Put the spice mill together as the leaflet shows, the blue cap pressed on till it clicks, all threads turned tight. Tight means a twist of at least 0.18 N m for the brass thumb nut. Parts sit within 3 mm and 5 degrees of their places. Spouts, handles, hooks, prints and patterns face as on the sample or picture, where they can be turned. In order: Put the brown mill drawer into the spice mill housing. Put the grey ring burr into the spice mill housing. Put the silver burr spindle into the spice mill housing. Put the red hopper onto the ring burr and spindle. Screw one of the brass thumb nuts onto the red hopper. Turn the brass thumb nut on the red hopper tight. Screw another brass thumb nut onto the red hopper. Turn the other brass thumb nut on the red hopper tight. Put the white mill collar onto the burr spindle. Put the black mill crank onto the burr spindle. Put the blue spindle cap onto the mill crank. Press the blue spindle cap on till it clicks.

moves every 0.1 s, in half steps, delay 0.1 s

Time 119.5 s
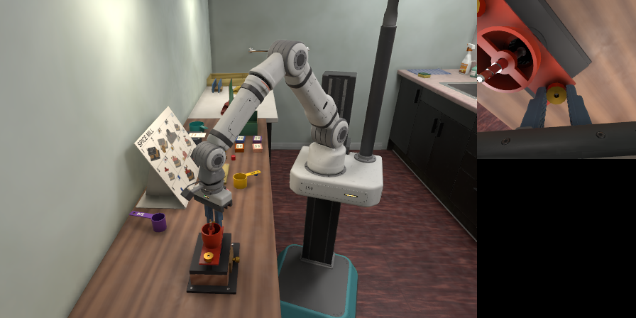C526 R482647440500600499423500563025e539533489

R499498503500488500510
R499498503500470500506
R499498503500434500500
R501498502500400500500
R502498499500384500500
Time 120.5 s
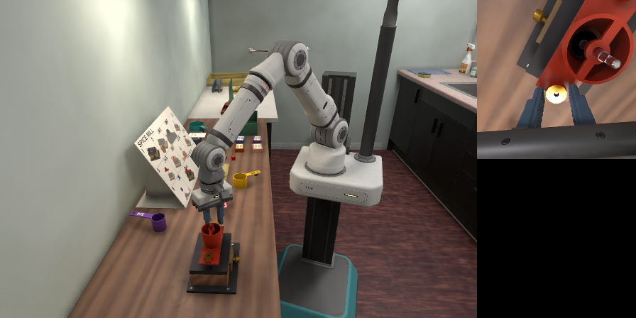C526 R481646440500600500422500438031e540533489

R500500500500382500500
R500498500500382500500
R501498502500382500500
R501500502500382500500
R500500500500382500500
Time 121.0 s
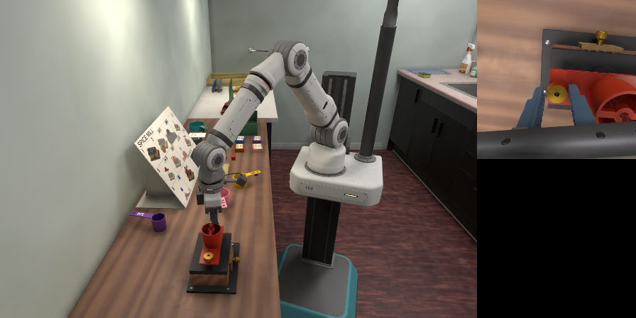C526 R481646440500600500522500402031e540533489

R500500500500382500500
R500500500500382500500
R500500500500382500500
R500498500500382500500
R500498500500382500500
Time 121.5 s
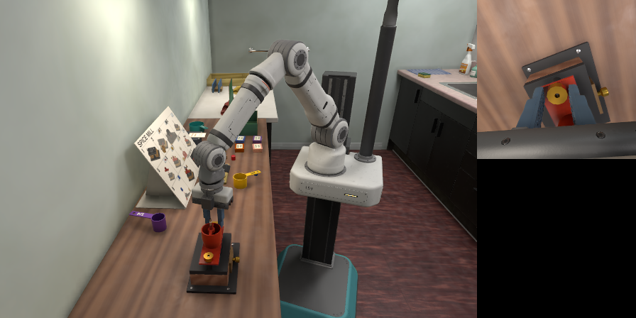C526 R481646440500600500597500477031e540533489

R500500500500382500500
R500500500500382500500
R500500500500382500500
R501500502500382500500
R501500502500382500500
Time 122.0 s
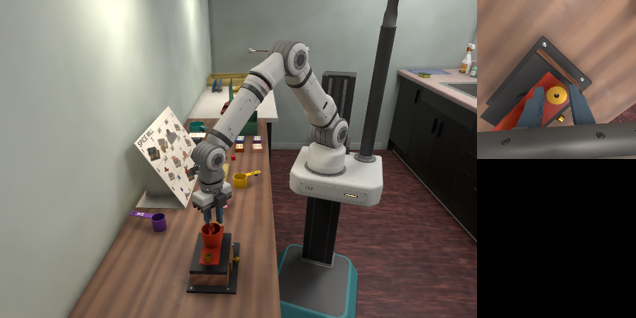C526 R481646440500600500564500577031e540533489

R500498500500382500500
R500498500500382500500
R500500500500392500491
hold
R500500500500504500500
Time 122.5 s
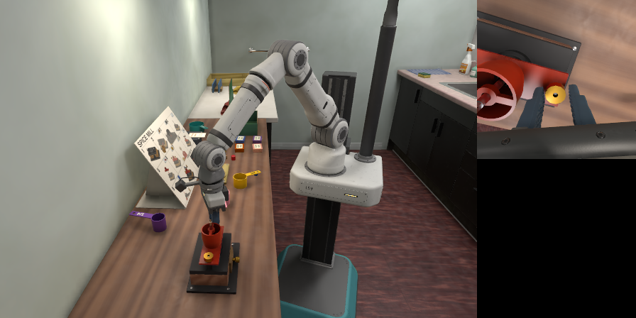C526 R481646440500600500461500592031e540533489

R501500502500560500500
R499500503500600500500
R499500503500616500500
R499500503500620500497
R499498503500620500500
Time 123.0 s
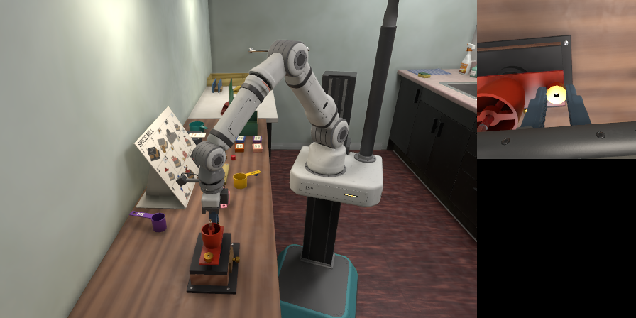C526 R482646440500600500517500599024e540533489

R499498503500620500500
R499498503500620500500
R499498503502620499500
R499498503502620499500
R499498503500620500500
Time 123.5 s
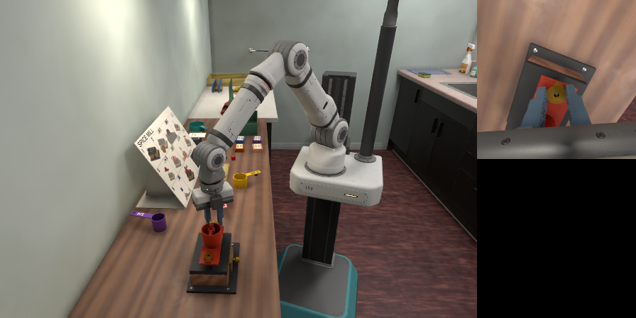C526 R482646440500600500596500528024e540533489

R499498503500620500500
R499498503500620500500
R499498503502620499500
R499498503502620499500
R499498503500620500500
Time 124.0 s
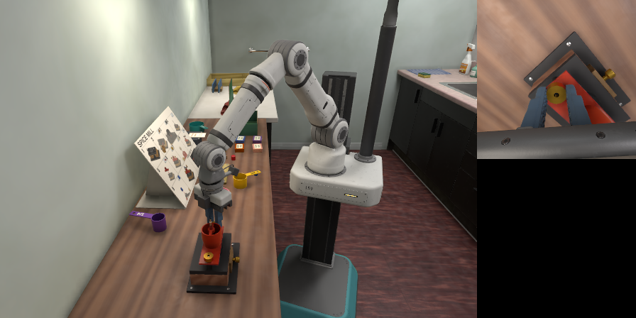C526 R482646440500600500567500426024e539533489

R499498503500620500500
R499498503500620500500
R499498503500620500500
R499498503500620500500
R499498503500620500500
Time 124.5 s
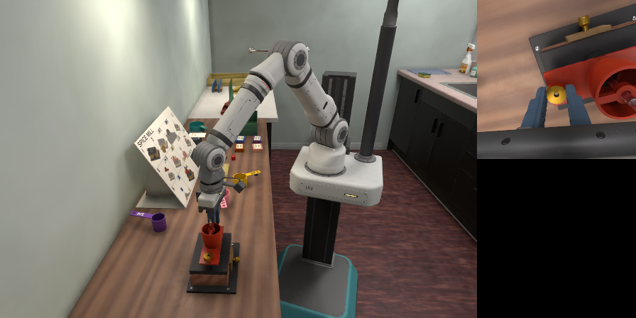C526 R482647440500600500463500407024e539533489

R501498502502622499500
R500498500500622500500
R500500500500620500494
R500500500500618500500
R500500500500618500500
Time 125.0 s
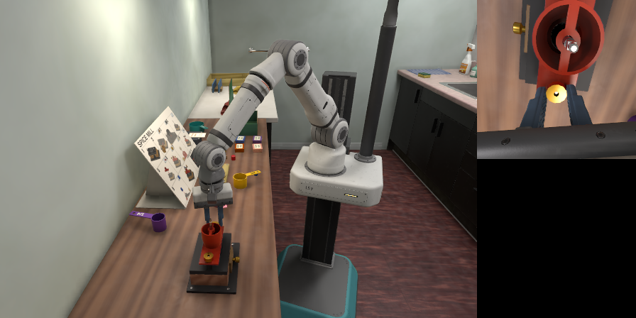C526 R482646440500600500400500494026e540533489

R500500500500612500500
R498498501502570499500
R498498501502526499500
hold
hold
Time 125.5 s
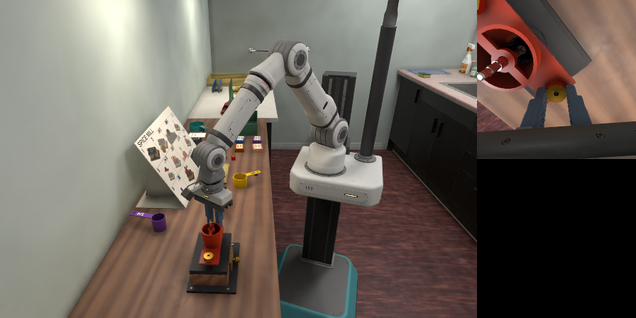C526 R482646440500600500423500564025e540533489

R498498501498490501510
R498498501498474501506
R498498501500442500500
R500500500501410502500
R500502500500396500500
